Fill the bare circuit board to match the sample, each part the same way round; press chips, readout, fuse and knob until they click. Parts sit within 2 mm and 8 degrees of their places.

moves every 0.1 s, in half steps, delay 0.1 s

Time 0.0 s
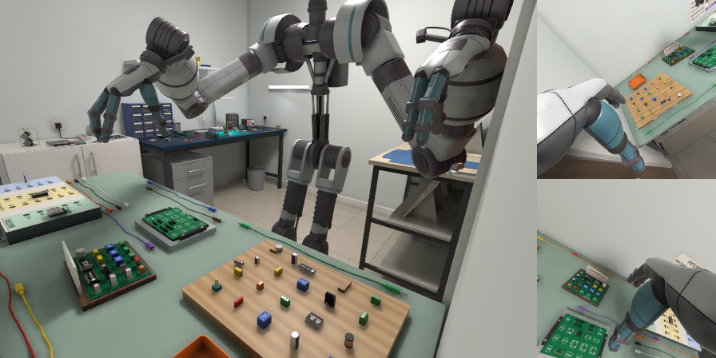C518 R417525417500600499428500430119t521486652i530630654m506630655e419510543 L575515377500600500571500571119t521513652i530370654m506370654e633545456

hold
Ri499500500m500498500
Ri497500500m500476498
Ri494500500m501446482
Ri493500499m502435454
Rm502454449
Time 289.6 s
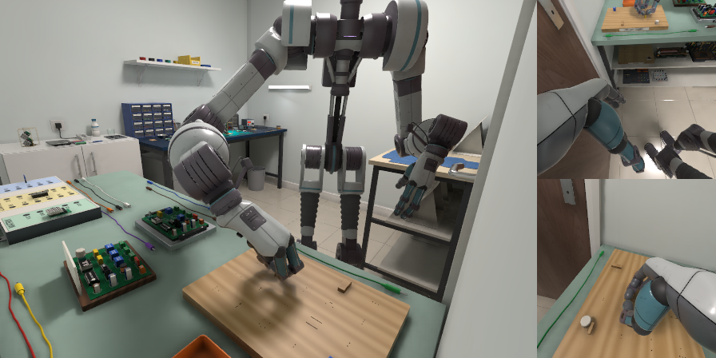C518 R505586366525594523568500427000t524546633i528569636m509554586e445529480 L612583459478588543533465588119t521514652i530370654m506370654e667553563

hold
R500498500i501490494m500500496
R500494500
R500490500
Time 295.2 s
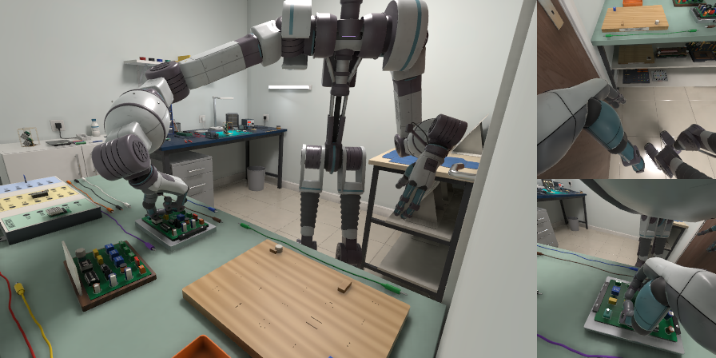C518 R427584424477594524573501568000t524546633i527569636m509555579e415494491 L612583459478588543533465588119t521514652i530370654m506370654e667553563

R499500497
R500500496
R501500496
R503500499
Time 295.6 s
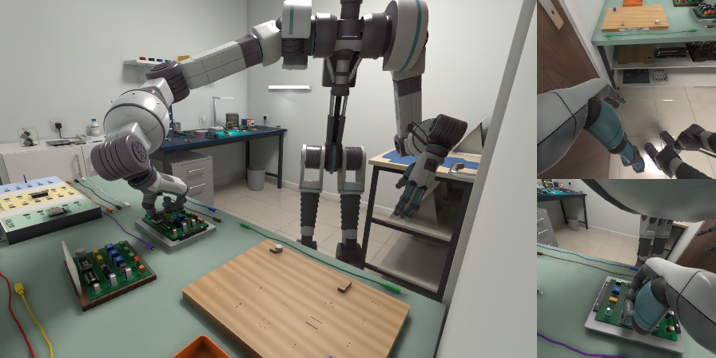C518 R427584424477594524573501568000t524546633i527569636m509555579e415494490 L612583459478588543533465588119t521514652i530370654m506370654e667553563

R504500501
R502502501
R499502502
hold
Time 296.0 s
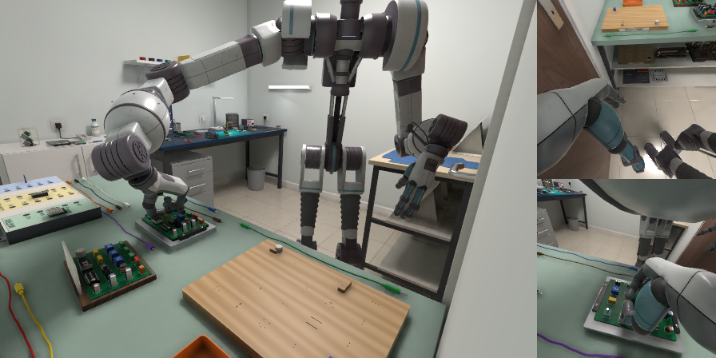C518 R427584424477594524573501568000t524546633i527569636m509555579e415495490 L612583459478588543533465588119t521514652i530370654m506370654e667553563

hold
hold
hold
hold
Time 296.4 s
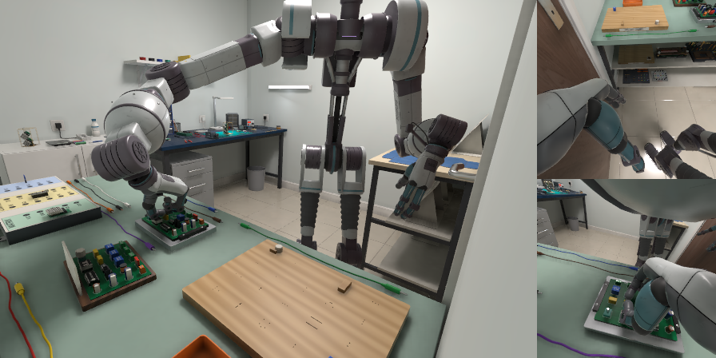C518 R427584424477594524573501568000t524546633i527569636m509555579e415494490 L612583459478588543533465588119t521514652i530370654m506370654e667553563

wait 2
Rt501506497i501495497
Rt499500500i500499500
Rt500499500i500501500
hold
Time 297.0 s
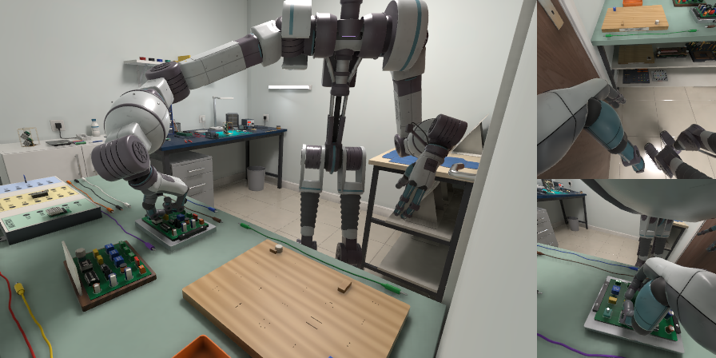C518 R427584424477594524573501568000t524546634i527569636m509555579e415494490 L612583459478588543533465588119t521514652i530370654m506370654e667553563

Rt501498500i500502500
Rt500496500i499505500m500499506
Ri499505500m500498509
Rm500499509
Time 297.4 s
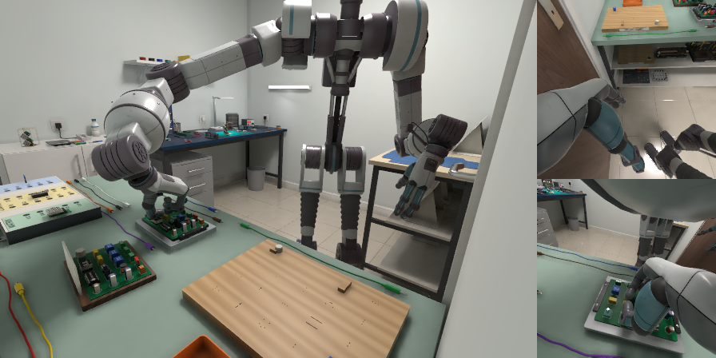C518 R427584424477594524573501568000t524542634i527573636m509554583e415494490 L612583459478588543533465588119t521514652i530370654m506370654e667553563

Rm500501507
hold
Rm499501503
hold
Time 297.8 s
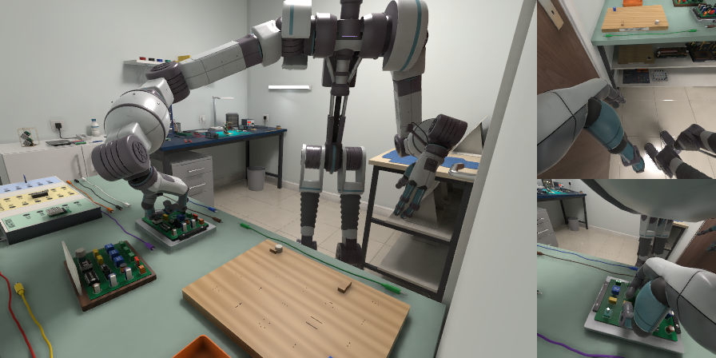C518 R427584424477594524573501568003t524541633i526575636m509554592e415494490 L612583459478588543533465588119t521514652i530370654m506370654e667553563

Rm500500501
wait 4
R499496502
R499492502
R500490500
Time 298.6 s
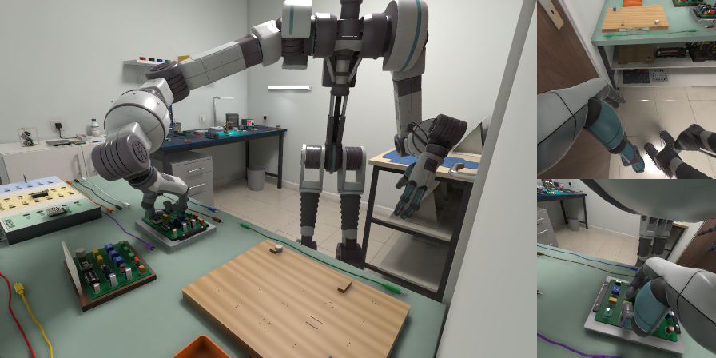C518 R427584424477594524573501568003t524541633i526575636m509554592e415494491 L612583459478588543533465588119t521514652i530370654m506370654e667553563

R505484498500502500500t501497500i500503500
R511474494500504500500i500504500
R527472485500510500500t500497500
R554480472500516500500
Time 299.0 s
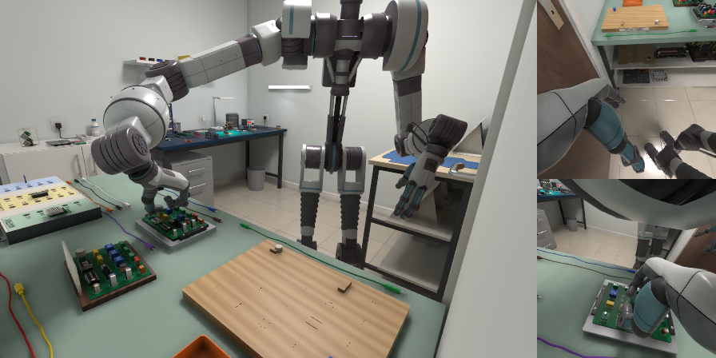C518 R430579423477594525576501565008t524538633i526578636m509554592e414493491 L612583459478588543533465588119t521514652i530370654m506370654e667553563

R581490458500522500500e519512467
R598494446501526498500
R607498441501528498500i500500499
R613502441501528498500
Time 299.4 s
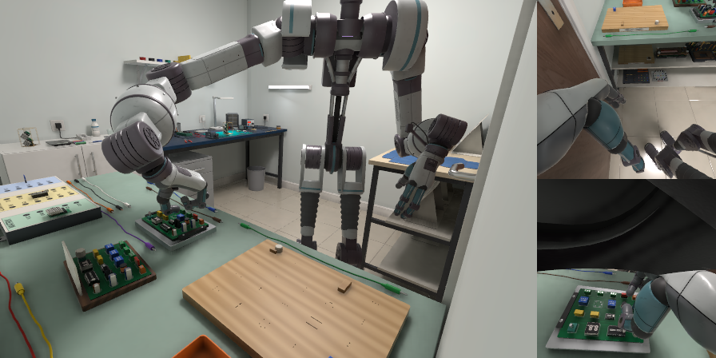C518 R449577413483594529586500551009t524537633i526579636m509554592e420497483 L612583459478588543533465588119t521514652i530370654m506370654e667553563

R612502443501528498500
R610500442499530497500e537524459
R610500442499530497500e537522459
R611500440499530497500e539522460
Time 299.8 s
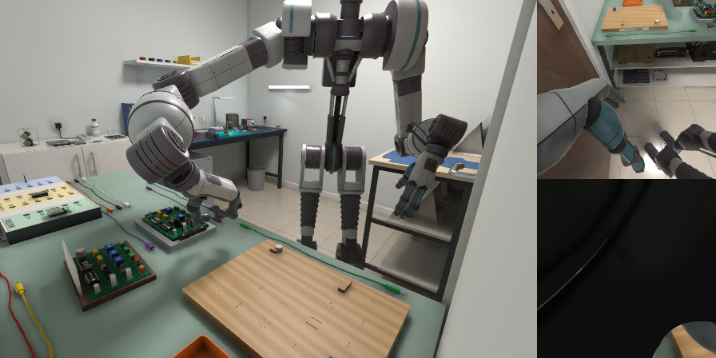C518 R472577401489594532594500533009t524537633i526579635m509554592e428503474 L612583459478588543533466588119t521514652i530370654m506370654e667553563

R613502441499530497500
R611500440498530499500
R602502447498528499500
R586508456499524497500
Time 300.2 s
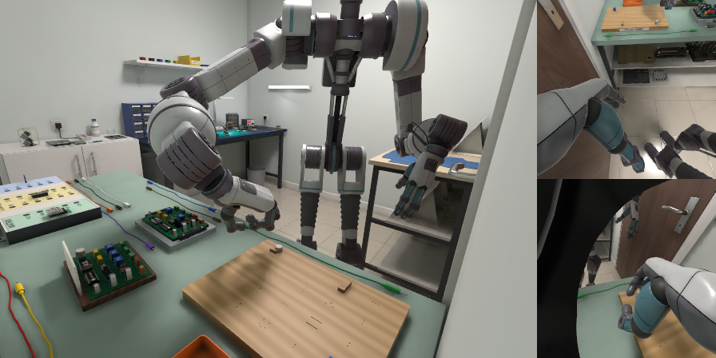C518 R495578390497594534599499513009t524537633i526579635m509554592e437508466 L612583459478588543533465588119t521514652i530370654m506370654e667553563

R564516467499518497500
R543524478498514499500
R524528488498510499500
R508524495498506499500
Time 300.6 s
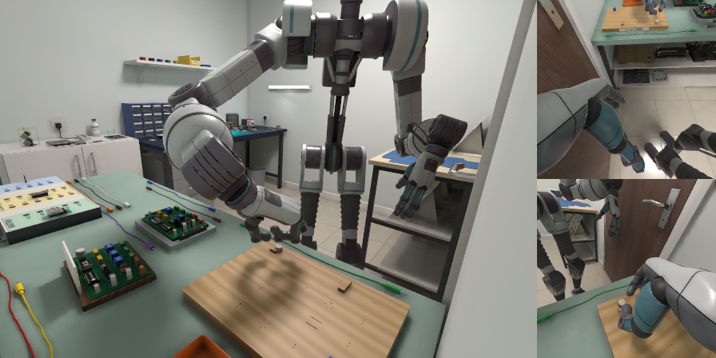C518 R505582384501594535600498503009t524537633i526579635m509554592e443512463 L612583459478588543533465588119t521514652i530370654m506370654e667553563

R501516498498504499500e497500503
hold
hold
hold
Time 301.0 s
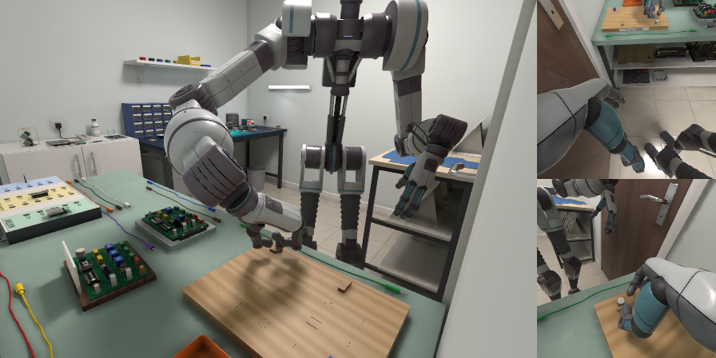C518 R505584384502594534600498501009t524537633i526579635m509554592e442512463 L612583459478588543533465588119t521514652i530370654m506370654e667553563

hold
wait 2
R502504511
R507508522
R506510524
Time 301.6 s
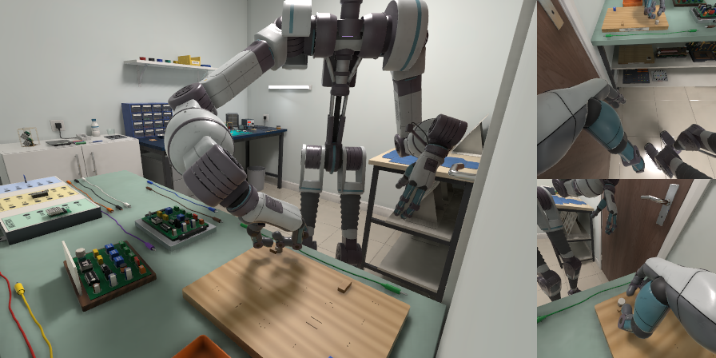C518 R506585386502594534600498501009t524537633i526579635m509554592e441512465 L612583459478588543533465588119t521514652i530370654m506370654e667553563

R503506514
R500510506
R501516503
R502516501501500498500
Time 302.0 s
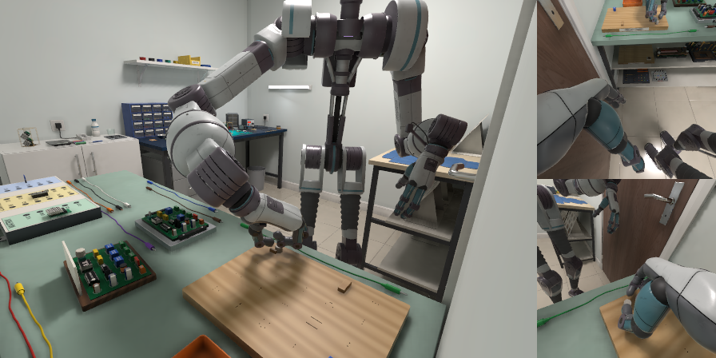C518 R506587388502594534600498501009t524537633i526579635m509554592e441514466 L612583459478588543533465588119t521514652i530370654m506370654e667553563

R501512498t500502500i500499500
R500510500t500505500i500495500
R500510500
R502510501i500495500
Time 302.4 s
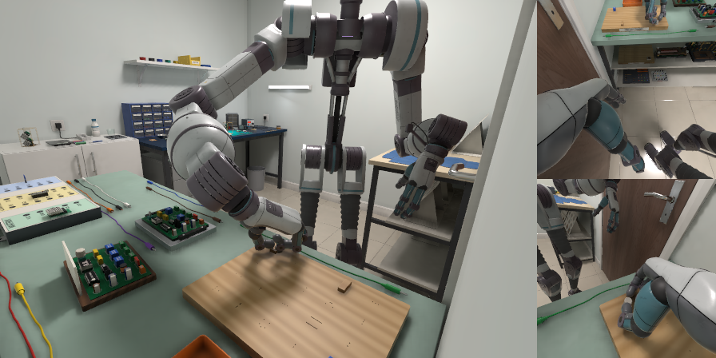C518 R506588388502594534600497501004t525541632i527575635m509554592e442514466 L612583459478588543533465588119t521514652i530370654m506370654e667553563

Ri500500501
Rt498498500i500499499
Rt499502499i501495497m500500498
Rt500507497i502491495m500499496
R502508501t500509497i502490495
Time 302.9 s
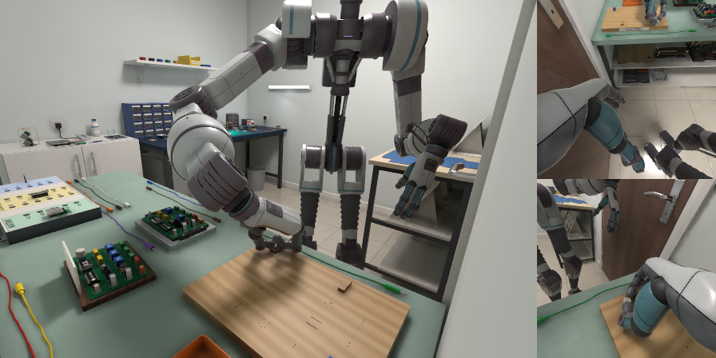C518 R506588388502594534600498501003t526540631i527574635m509554591e442514466 L612583459478588543533465588119t521514652i530370654m506370654e667553563

Rm500500496
Rm500500496
Rm500500496
Rm500500496
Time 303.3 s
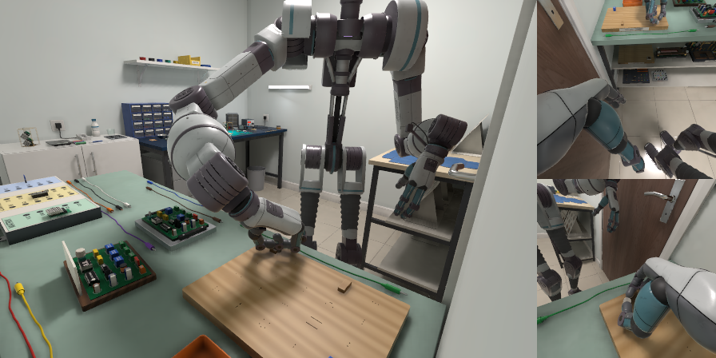C518 R506588388502594534600498501003t526541631i527574635m509554586e442514466 L612583459478588543533465588119t521514652i530370654m506370654e667553563

hold
R502504501m500500496
R502502501
R502496501
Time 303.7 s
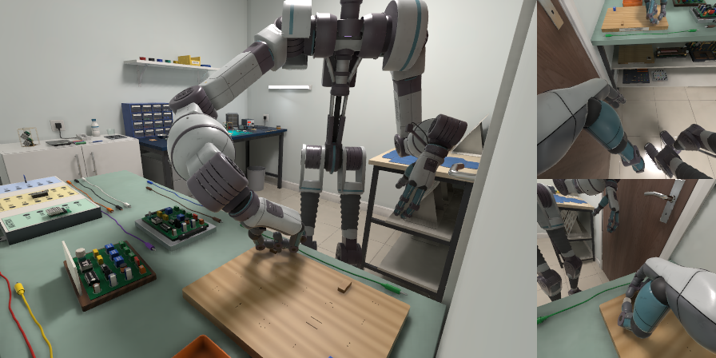C518 R506588388502594534600498501003t526540632i527573635m509554581e442514466 L612583459478588543533465588119t521514652i530370654m506370654e667553563

R501490503t500510497i502490496m500501498
R499474502500504500500t500509497i501491496
R490460503500510500500t500505498i501494498m500502498
R467458513500522500500t500504498i501496498m500501499
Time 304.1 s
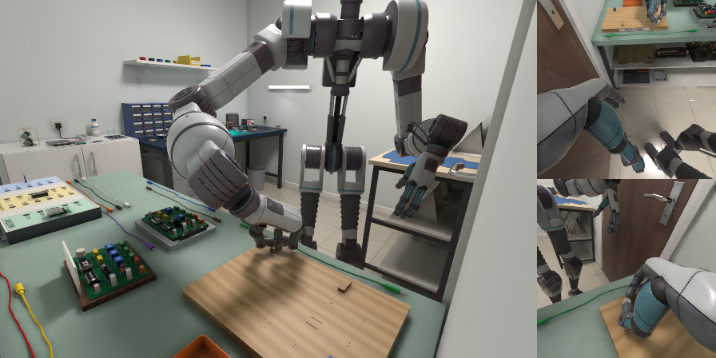C518 R506584388503594534600498499003t525540633i527573635m509555579e439513468 L612583459478588543533466588119t521514652i530370654m506370654e667553563

R439466525501534498500t500505498i501495498
R408480537501544498500e417468597
R388492545501552498500t501506498i501494497e413460614
R381500548501556498500t501507497i501493496e415454624
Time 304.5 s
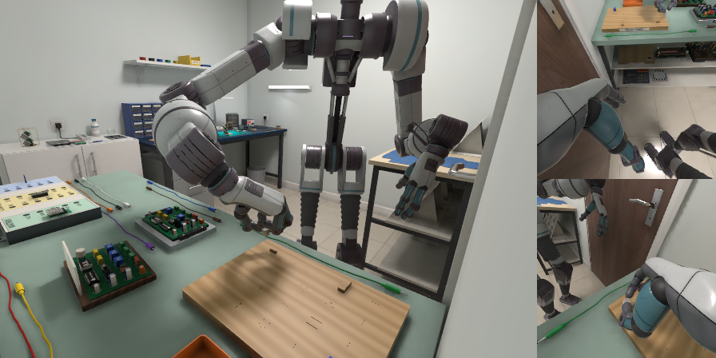C518 R493578393511594532597498474004t525540633i527573636m509556578e424506485 L612583459478588543533466588119t521514652i530370654m506370654e667553563

R380504550501556498500t501508497i501492496
R381502548500556500500t501510496i502491496
R381502548498556499500t501511495i502490495
R382502551498556499500
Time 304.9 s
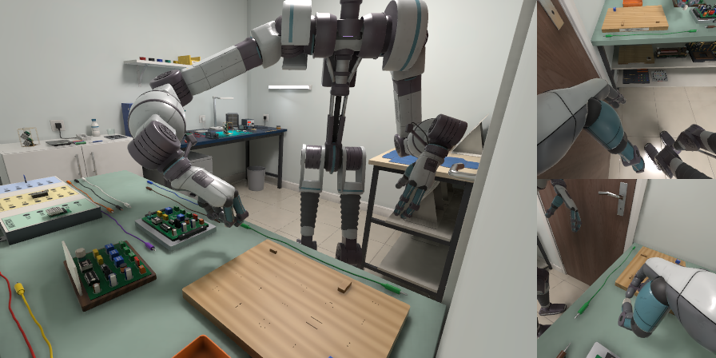C518 R469578403522594525579498439003t525541633i527573636m509556578e410495509 L612583459478588543533466588119t521514652i530370654m506370654e667553563

R382502551501556498500t501512495i502488494e455414598
R382502551501556498500e462406586
R382502549500556500500e468404576
R384504551500556500500
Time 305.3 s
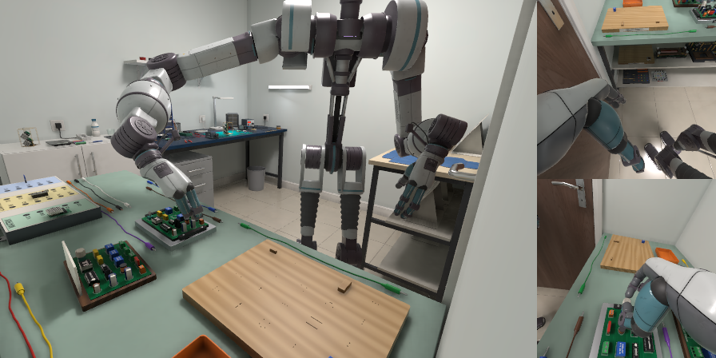C518 R445578412531594514549497413003t525541633i527573636m509556578e402477528 L612582459478588542533466588119t521514652i530370654m506370654e667553563

R388502551500554500500
R400500543498546499500
R418502535500538500500
R440506528500530500500
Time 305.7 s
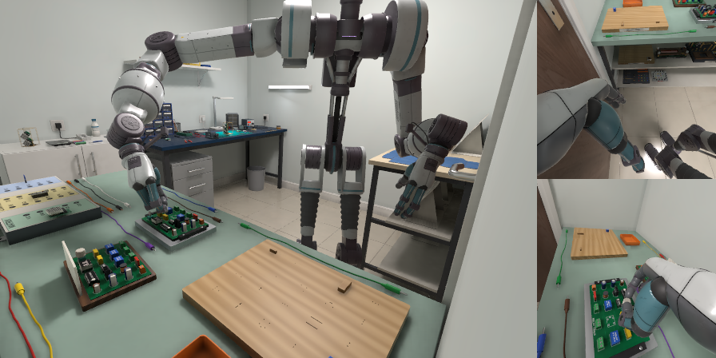C518 R423578421535594502516497401003t525541633i528573636m509556578e399461536 L612583459478588543533466588119t521514652i530370654m506370654e667553563

R454504519499522502500t501511495i501489494
R471506514499514502500t501509496i501490495
R481506510500510500500t501506497i501493497
R492504505i501494497
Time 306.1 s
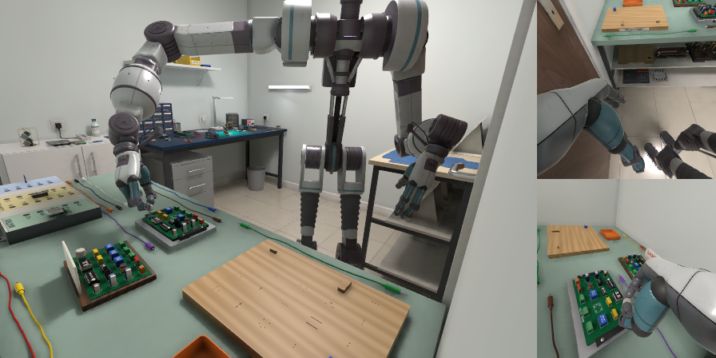C518 R415578424535594497501496400003t525541633i527573636m509556578e399455537 L612583459478588543533465588119t521514652i530370654m506370654e667553563

hold
hold
hold
hold
